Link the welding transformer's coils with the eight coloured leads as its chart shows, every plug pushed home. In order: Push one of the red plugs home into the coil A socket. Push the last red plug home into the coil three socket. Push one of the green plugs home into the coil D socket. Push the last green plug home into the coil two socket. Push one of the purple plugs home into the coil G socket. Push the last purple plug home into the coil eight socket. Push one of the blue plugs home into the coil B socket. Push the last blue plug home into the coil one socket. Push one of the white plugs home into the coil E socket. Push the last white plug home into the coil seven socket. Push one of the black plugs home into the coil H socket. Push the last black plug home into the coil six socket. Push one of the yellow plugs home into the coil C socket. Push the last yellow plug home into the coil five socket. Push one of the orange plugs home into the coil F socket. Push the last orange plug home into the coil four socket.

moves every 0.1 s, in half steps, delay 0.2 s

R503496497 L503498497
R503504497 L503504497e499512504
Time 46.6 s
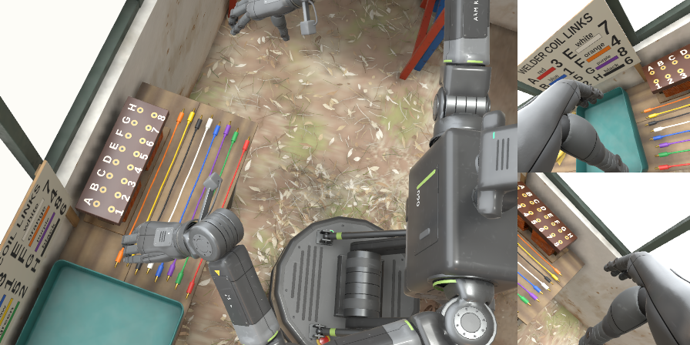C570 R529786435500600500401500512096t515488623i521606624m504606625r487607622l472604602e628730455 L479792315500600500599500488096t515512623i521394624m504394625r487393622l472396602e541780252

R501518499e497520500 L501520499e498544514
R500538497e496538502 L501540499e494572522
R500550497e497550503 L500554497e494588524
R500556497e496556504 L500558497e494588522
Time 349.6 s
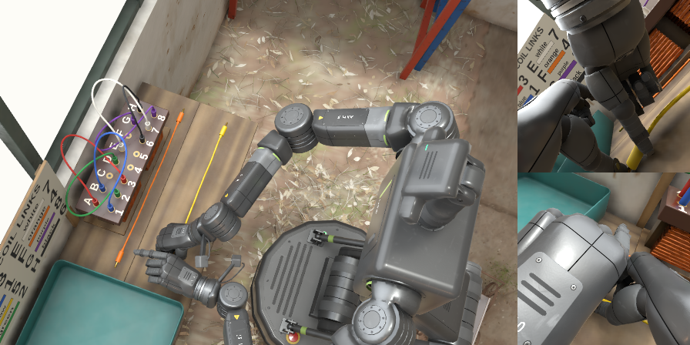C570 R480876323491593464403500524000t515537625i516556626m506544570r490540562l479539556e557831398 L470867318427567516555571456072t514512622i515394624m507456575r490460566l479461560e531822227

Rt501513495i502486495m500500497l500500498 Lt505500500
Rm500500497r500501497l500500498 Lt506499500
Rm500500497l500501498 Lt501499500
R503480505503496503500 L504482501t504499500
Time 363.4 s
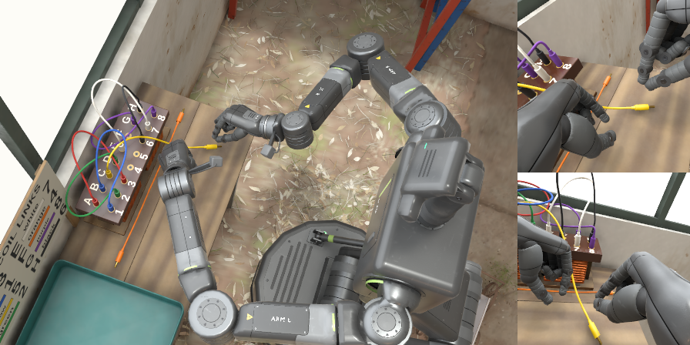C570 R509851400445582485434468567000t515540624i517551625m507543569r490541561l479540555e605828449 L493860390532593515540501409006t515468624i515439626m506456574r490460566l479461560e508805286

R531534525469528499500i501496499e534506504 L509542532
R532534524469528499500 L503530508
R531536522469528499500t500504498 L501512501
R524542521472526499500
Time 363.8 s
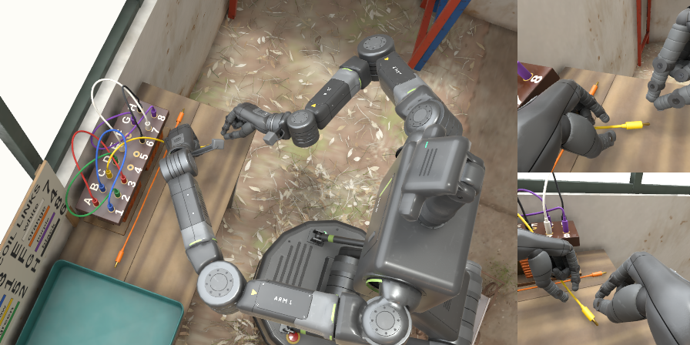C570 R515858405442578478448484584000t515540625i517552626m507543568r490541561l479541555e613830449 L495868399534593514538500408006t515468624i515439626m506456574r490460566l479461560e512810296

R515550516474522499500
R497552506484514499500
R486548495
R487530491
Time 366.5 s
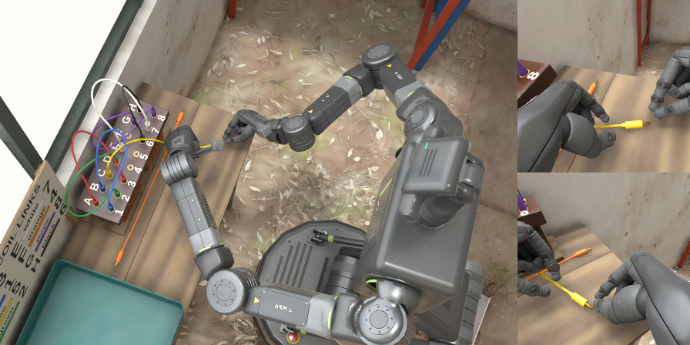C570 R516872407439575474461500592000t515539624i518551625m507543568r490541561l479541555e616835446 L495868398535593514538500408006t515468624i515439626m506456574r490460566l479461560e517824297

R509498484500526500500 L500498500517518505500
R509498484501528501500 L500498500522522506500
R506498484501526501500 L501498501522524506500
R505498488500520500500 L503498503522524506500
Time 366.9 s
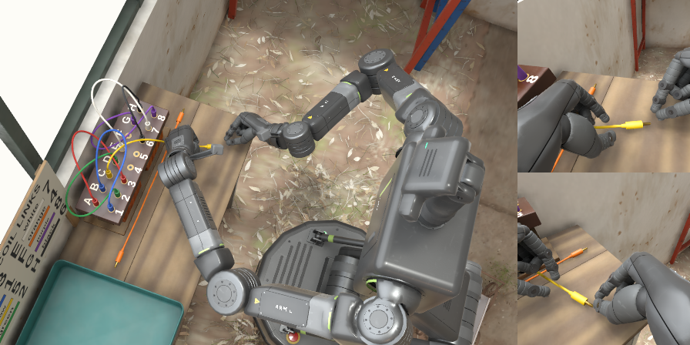C570 R517872406436574482473501596000t515539624i518551625m507543568r490541561l479541555e613841441 L495868399534592519530508405006t515468624i515439626m506456574r490460566l479461560e519826296

R504498493500512500500 L503498503522524506500
L503498503520522505500
L500498503516516503500
L500498500511512502500
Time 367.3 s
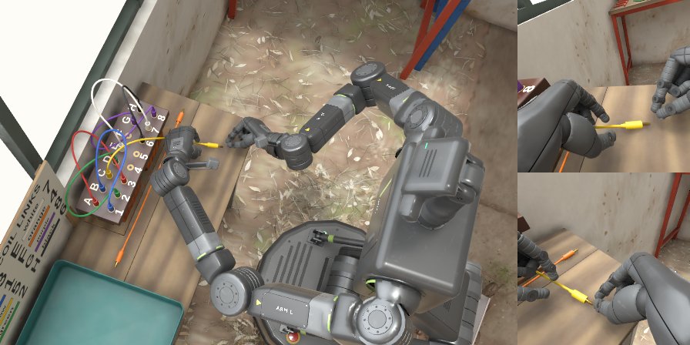C570 R518872404434574490485500599000t515539624i518551625m507543568r490541561l479541555e610845437 L495868400534590526514523404006t515468624i515439626m506456574r490460566l479461560e521829299

L501498499506508503500
hold
hold
hold
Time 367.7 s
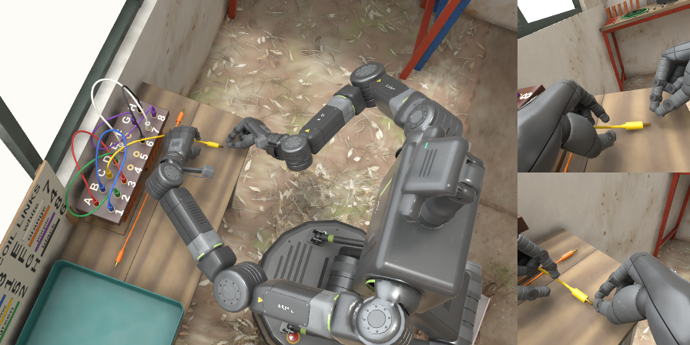C570 R518872404434574490485500599000t515539624i518551625m507543568r490541561l479541555e610845437 L495868401534589530506530405006t515468624i515439626m506456574r490460566l479461560e522829300

hold
hold
R500492506504490498500 L506498505492502500500t500502501i500498500
R502486513507480498500t500501499i500501500m500500501r500500501l500499501e513468533 L511500512482506502500
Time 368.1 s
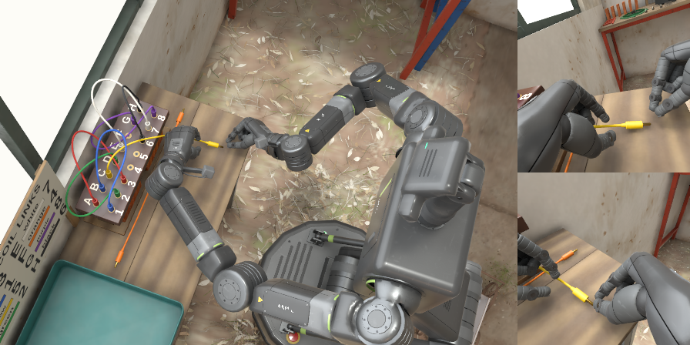C570 R518872404434574490485500599000t515539624i518551625m507543568r490541561l479541555e610845437 L495868401534589530506529405006t515468624i515439626m506456574r490460566l479461560e522829300

R504478522510470498500t500495500i499507501m500500504r500500502l500499503e524450548 L518500522472510504500t500501500e494450554
R504476525513464498500t500490500i498514501m500500505r500501503l500498503e531442552 L520502523466510505500e499438567
R503474527514462496500i498511500m500500504r500500502l501499503 L515500519470508503500e506442565
R504472525514460496500r500500502 L511498512479506503500e511454553
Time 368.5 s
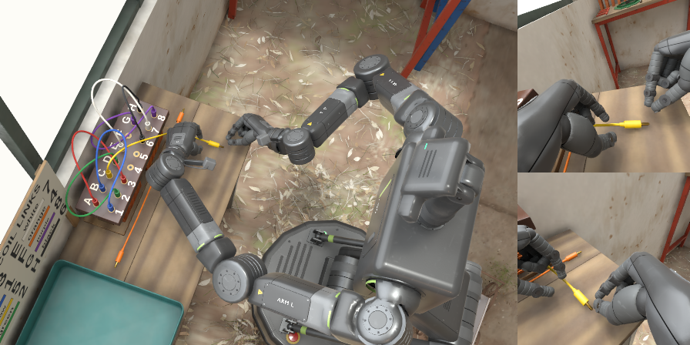C570 R518869407437576484471496595000t515537624i517555626m507543571r490541562l478539557e614837445 L498869403534593516501516401008t515470625i516437626m506456574r490460566l479461560e521821309

R504470525514460496500 L504496504489504503500
R504472525514460496500r500499501 L503496500496502502500
R503472527513460498500r500499501
R501472525513460498500
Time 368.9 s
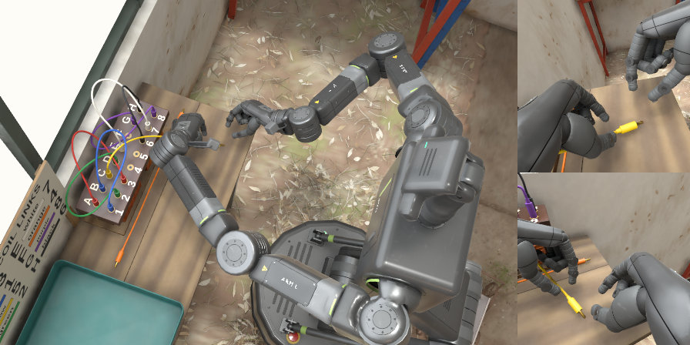C570 R519865413444579476446488583009t515530624i515564626m507543574r490541565l479539559e621824453 L499869405532595502497503400008t515469624i516437626m506456574r490460566l479461560e522815316

R502472528514460496500t500501500r500500501
R503474527514460496500
R503472524514460496500
R503472524514460496500
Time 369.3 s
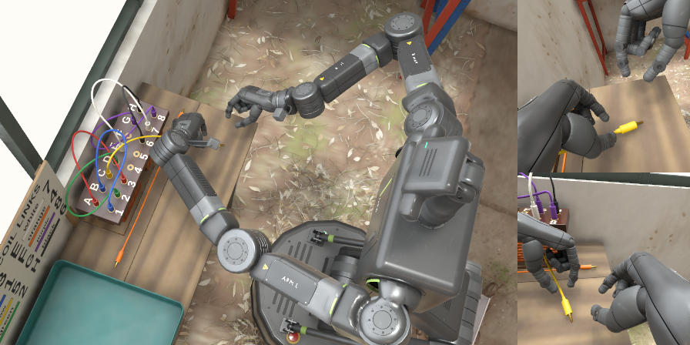C570 R519859418455584468423482562009t515530624i515564626m507543574r490540566l479539559e627812458 L499869405533594502497503400008t515469624i516437626m506456574r490460566l479461560e522815317

R503472524514460496500
R503472527513460498500
R501472525513460498500
R501472525514460496500
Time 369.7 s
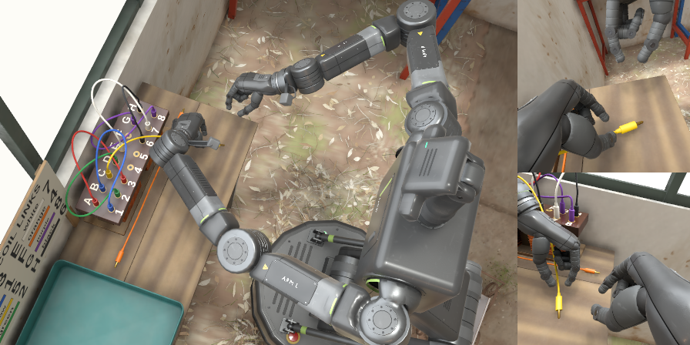C570 R520855423465587466411480540008t515530624i515564626m507543574r490540566l479539559e630803460 L499869405533594502497503400008t515469624i516437626m506456574r490460566l479461560e522815316

R503472524514460496500
R503474524514460496500
R503474524514460496500
R503472521514458496500
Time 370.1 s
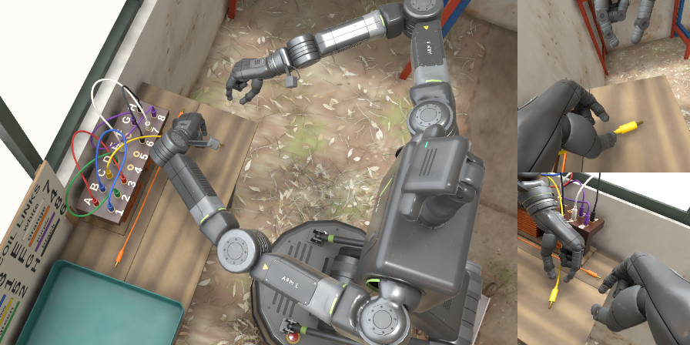C570 R521850429477591466403480510008t515530624i515564626m507543574r490540566l479539559e630797461 L499869405533594502497503400008t515469624i516437626m506456574r490460566l479461560e522815316

R503472521514458496500
R502472518513458498500
R502474518513460498500
R502476518513464498500
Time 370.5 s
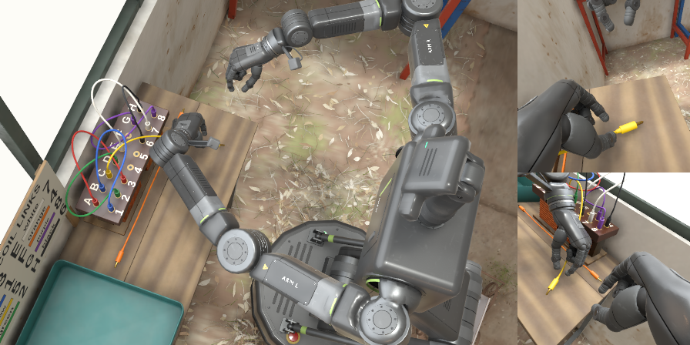C570 R521846434487594469403482485008t515530624i515564626m507543574r490540566l479539559e627797461 L499869405533594502497503400008t515469624i516437626m506456574r490460566l479461560e522815316

R502478515511470497500
R502482510508478497500
R502490504504488498500
hold
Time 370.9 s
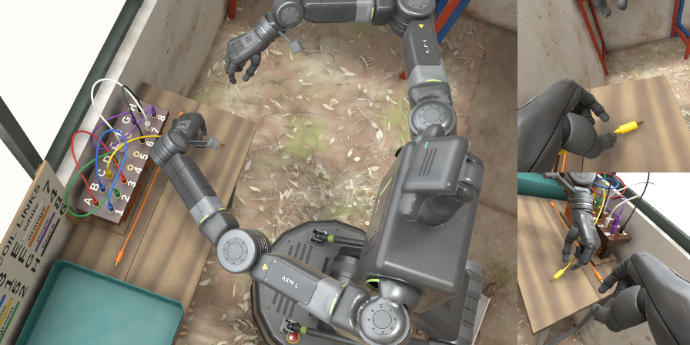C570 R522842438495597475409485462008t515530624i515564626m507543574r490540566l479539559e622797461 L499869405533594502497503400008t515469624i516437626m506456574r490460566l479461560e522815316

hold
hold
L514504494498494496500
L526510491497490489500e492510479
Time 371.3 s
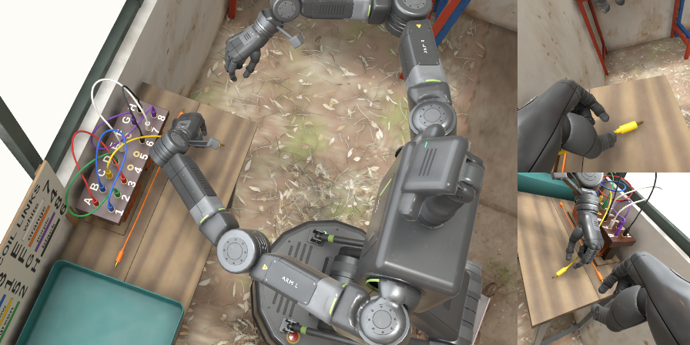C570 R522841438497597475410486458008t515530624i515564626m507543574r490540566l479539559e621798461 L499869405533594502497503400008t515469624i516437626m506456574r490460566l479461560e522815316

L533518490496488486500e489512477
L529516491496490486500e492504485
L521520495e498504496
L508518497498498496500e503500505
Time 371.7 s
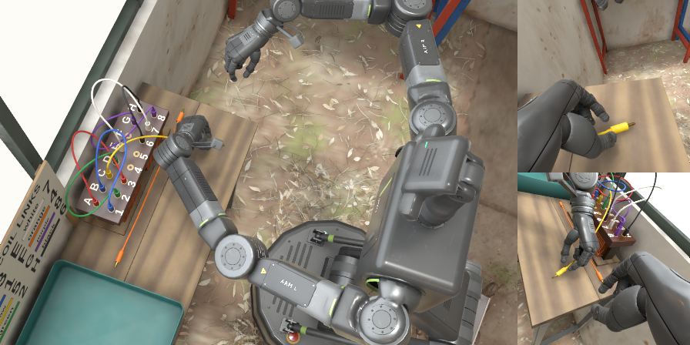C570 R522841438497597475410486458008t515530624i515564626m507543574r490540566l479539559e621798461 L504872404539592502503501400008t515469624i516437626m506456574r490460566l479461560e520817312

Re500492500 L501516499e506498511
L499512499e508500509
Le506498508
L501502496
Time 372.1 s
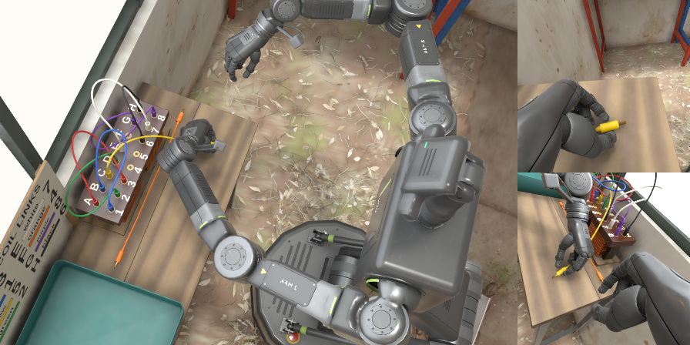C570 R522842438497597475410486459008t515530624i515564626m507543574r490540566l479539559e621797462 L505876404542591502505500400008t515469624i516437626m506456574r490460566l479461560e521817313

hold
hold
Lt500495500i500506500
hold
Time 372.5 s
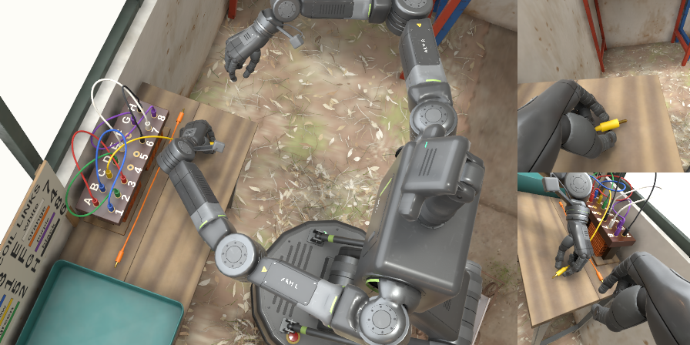C570 R522841438496597475410486459008t515530624i515564626m507543574r490540566l479539559e621796462 L505876404542591502505500400008t515469624i516437626m506456574r490460566l479461560e521817313

Lt500495500i501506500
Lt500499500
Lt500495498i501507497m500500499r500500499l500500499
Lt501491497i502511496m500500497r500500497l500500497
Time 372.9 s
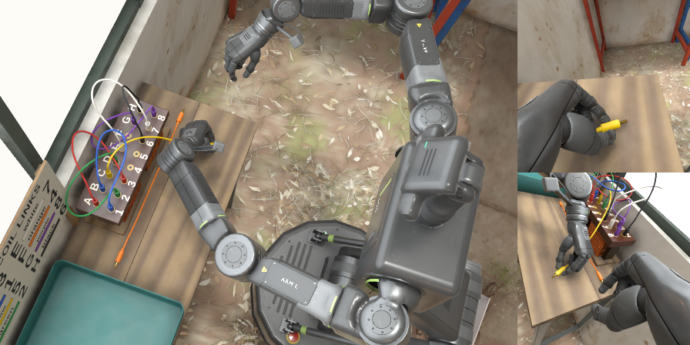C570 R522841438497597475410486459008t515530624i515564626m507543574r490540566l479539559e621796462 L505876404542591502505500400003t515466625i516441626m506456574r490460566l479461560e521817313

Lt502488496i502512496l501500497
Li502512496m500500497r500500497
Lt501488497m500500497r500500497l501499498
Lm500500497l501499498
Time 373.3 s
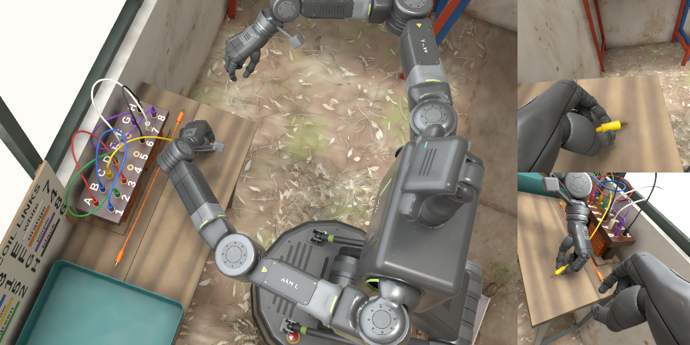C570 R522841438497597475410486458008t515530624i515564626m507543574r490540566l479539559e621796462 L505876404542591502505500400002t515466624i517443626m506456572r490460563l479461557e521817313

Lm500500497r500500497l500500498
Lm500500497r500500497l500500498
hold
L501494499501500501500m500500497r500499497l500499498
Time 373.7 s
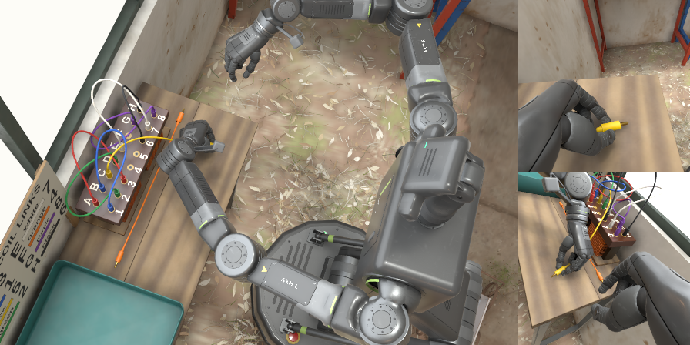C570 R522841438497597475410486458008t515530624i515564626m507543574r490540566l479539559e621796462 L505876404542591502505500400002t514466625i516443626m506456568r490460560l479460554e521817313

L508480497502500507500
L511462494502502513500t502488496m500500497l500499498
L511444488502504518500
L502434483504506525500m500499498r499499499l500499499
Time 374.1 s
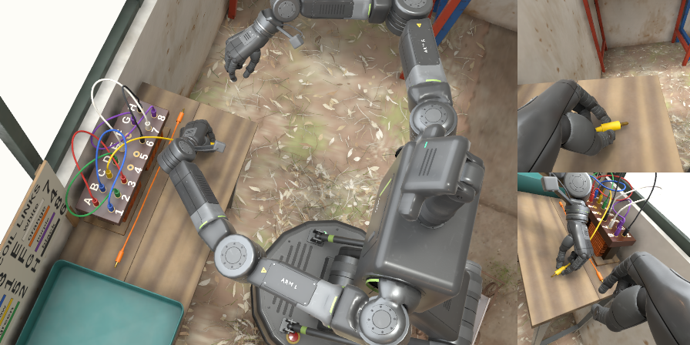C570 R522841438497597475410486458008t515530624i515564626m507543574r490540566l479539559e621796462 L506873404538593502505501400002t514466624i516443626m506456564r490459557l478459552e519816309

L486430477505508531500
L470430473505508537500e468444458
L462432471504510538500r500498499e472442462
L459434471505510539500e477446463
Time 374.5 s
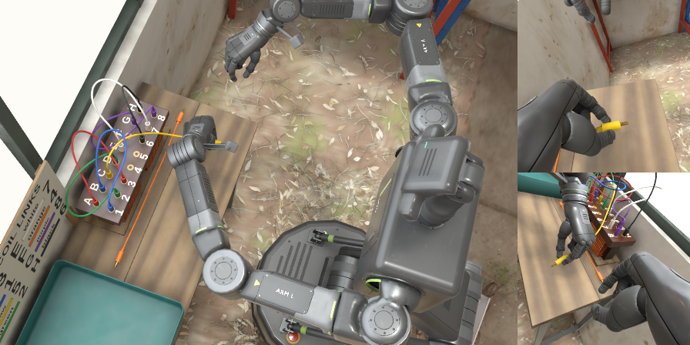C570 R522841438496597475410486458008t515530624i515564626m507543574r490540566l479539559e621796462 L504862401522598503500503400002t514466624i516443626m506455563r490458556l478458551e512807300

L457436470505510539500e482452463
R500498494 L459440471506510538500e485456463
R487506475500496500500 L462448471505510537500
R473518452500492500500 L462454471504510538500
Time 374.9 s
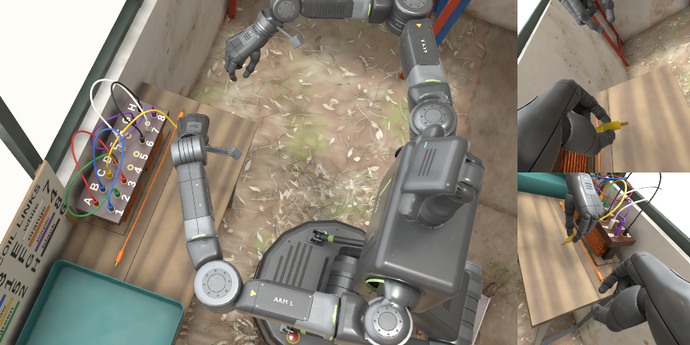C570 R522841438496597475410486459008t515530624i515564626m507543574r490540566l479539559e621796462 L495850396495600506493506400002t514466624i516443626m506455563r490457555l478458551e508797292

R459528429500488500500 L460458472505508539500
R453534418501486501500 L463464472506508538500
R450536409501486501500 L465468474506510538500
R450536406500486500500 L465472474504510538500
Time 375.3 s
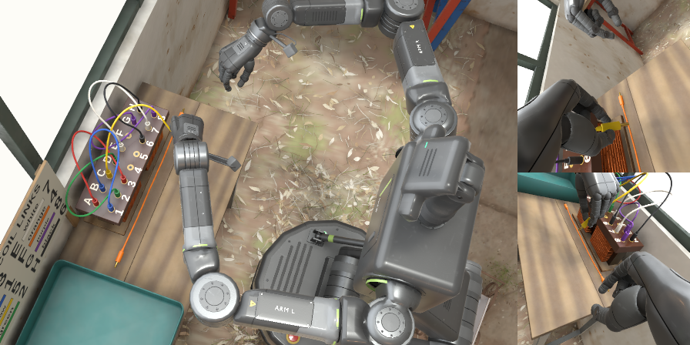C570 R516846429498597475413486453008t515530624i515564626m507543574r490540566l479539559e612800460 L486842391470595510485506401002t515466624i516443626m506455563r490457555l478458551e506792284

R451534411500486500500 L465474474504510538500
R453532418500486500500e429520474 L465478474505508539500e498488466
R462526431501490501500 L463478472505508539500
R472518448501492501500 L463480475505508537500
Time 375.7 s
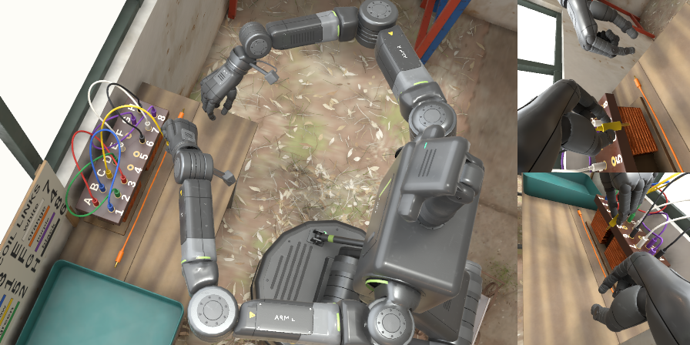C570 R506853411501597475418486445008t515530624i515564626m507543574r490540566l479539559e598806456 L478836386448584515477504403002t515466624i516443626m506455563r490457555l478458551e505789278

R486510471 L452486484505508531500
L445496496504506525500
L444508506502504515500
R501498499 L455516511
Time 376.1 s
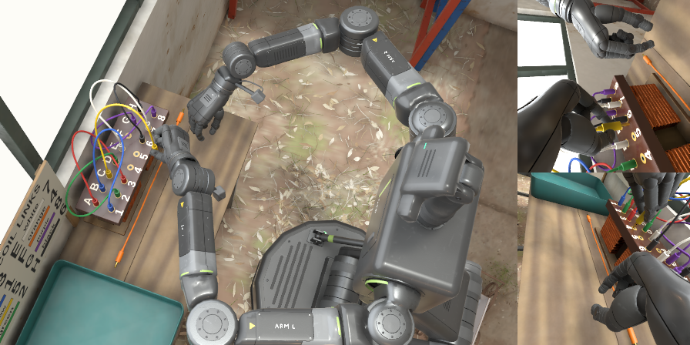C570 R501857403502597476421487441008t515530624i515564626m507543574r490540566l479539559e592808453 L468833382431569521472501404002t515466624i516443626m506455563r490457555l478458551e505789274

L472522507
L487522502
L497516500
L500504497
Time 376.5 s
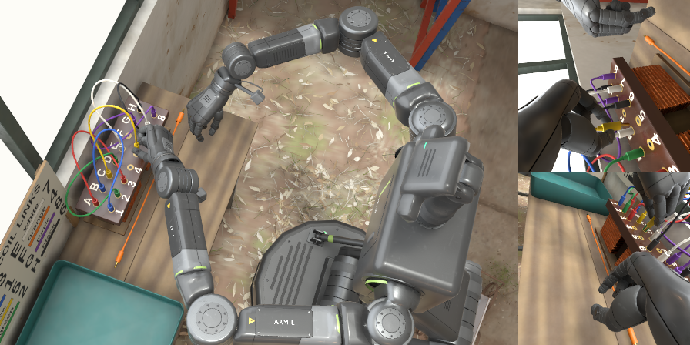C570 R501857403502597476421486441008t515530624i515564626m507543574r490540566l479539559e592808453 L460836385428566522470500405002t515466624i516443626m506455563r490457555l478458551e505791277

hold
hold
hold
hold
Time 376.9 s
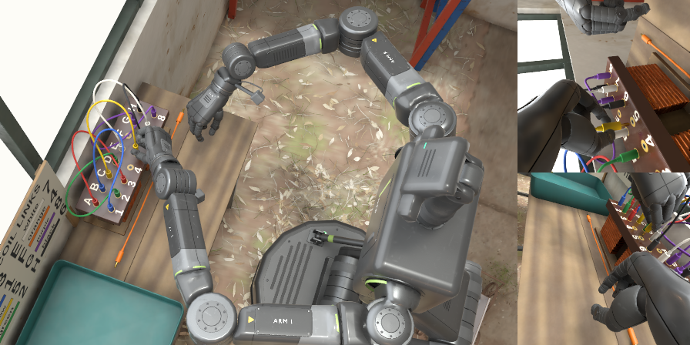C570 R501857403502597476421486441008t515530624i515564626m507543574r490540566l479539559e592808453 L460838385428566522470500405002t515466624i516443626m506455563r490457555l478458551e505792277

hold
L500500497505500497500
L498502496511500494500
L497504495514500494500
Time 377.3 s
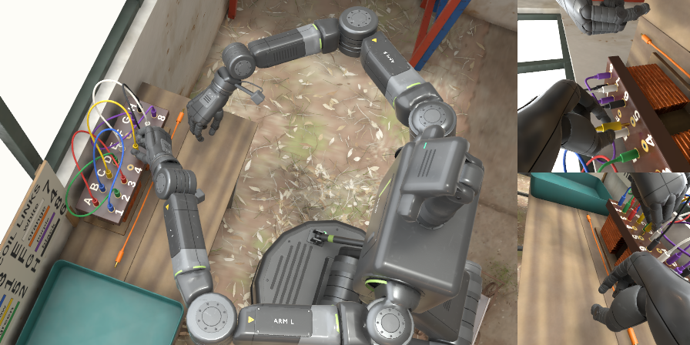C570 R501857403502597476421486441008t515530624i515564626m507543574r490540566l479539559e592808453 L460838385428566523470501405002t515466624i516443626m506455563r490457555l478458551e505792277

L498504496511500494500
L500504497507500495500
L500506497
L501508499
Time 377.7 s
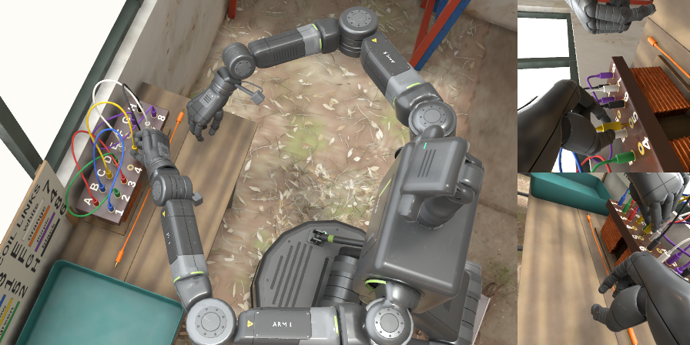C570 R501857403502597476421486441008t515530624i515564626m507543574r490540566l479539559e592808453 L459839384431567528470509405002t515466624i516443626m506455563r490457555l478458551e506795275

L503508497
hold
hold
hold
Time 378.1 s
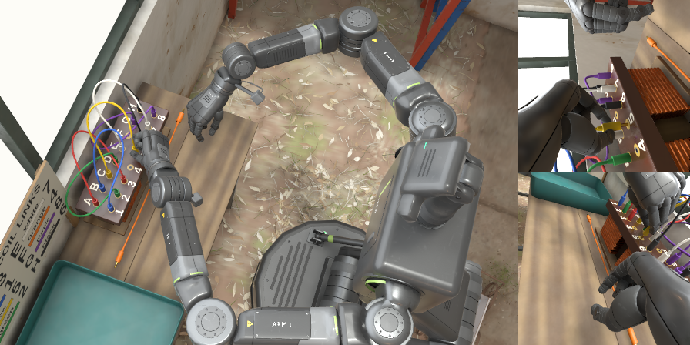C570 R501857403502597476421486441008t515530624i515564626m507543574r490540566l479539559e592808453 L459841384431567528470509405002t514466624i516443626m506455563r490457555l478458551e506796275

hold
L500502497t503483494i503517493
L498506496t503481493i503519492
L501508496
L501510496
